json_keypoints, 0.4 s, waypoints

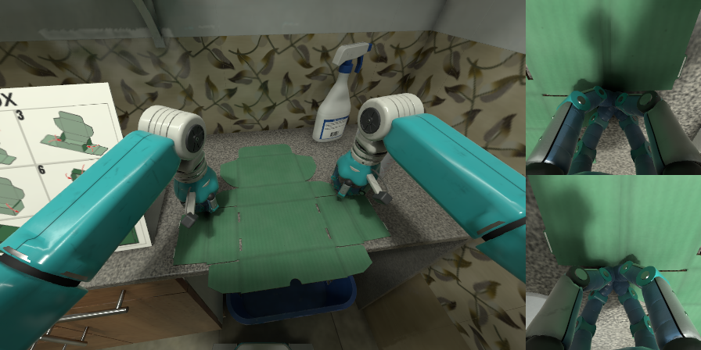R 473 -198 11, 11 2 -99, 60 79 8, 0, tips 0 -4 121, 6 0 121, 0 4 121, -6 0 122. L 428 131 11, 12 1 -99, -79 60 -9, 0, tips 0 4 121, 6 0 121, 0 -4 121, -6 0 122. Base. Head 0 45. Camera 157 0 383, 71 0 -71, 0 -100 0
{"right": {"points": [459.5, -200.4, 130.2, 467.1, -206.1, 10.1, 479.2, -190.2, 11.8], "thumb": [0.0, -4.3, 121.1], "index": [5.7, 0.0, 121.5], "middle": [0.0, 4.5, 121.5], "ring": [-5.7, 0.0, 121.6]}, "left": {"points": [414.2, 130.1, 130.1, 420.3, 137.5, 10.1, 436.1, 125.4, 11.8], "thumb": [0.0, 4.2, 121.0], "index": [5.7, 0.0, 121.4], "middle": [0.0, -4.5, 121.0], "ring": [-5.9, 0.0, 121.9]}, "base": [0.0, 0.0, 0.000], "head": [0.001, 0.784]}

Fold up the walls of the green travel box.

{"right": {"points": [427.9, -226.8, 127.0, 434.5, -233.5, 7.0, 446.5, -217.5, 8.4], "thumb": [0.0, 21.5, 98.2], "index": [-31.2, 0.0, 85.1], "middle": [0.0, -31.6, 84.2], "ring": [30.3, 0.0, 84.0]}, "left": {"points": [380.8, 102.0, 126.9, 385.9, 109.3, 6.8, 401.8, 97.2, 8.4], "thumb": [0.0, -21.5, 98.8], "index": [-29.6, 0.0, 84.8], "middle": [0.0, 30.4, 84.6], "ring": [29.8, 0.0, 85.1]}, "base": [-0.1, 0.0, 0.000]}
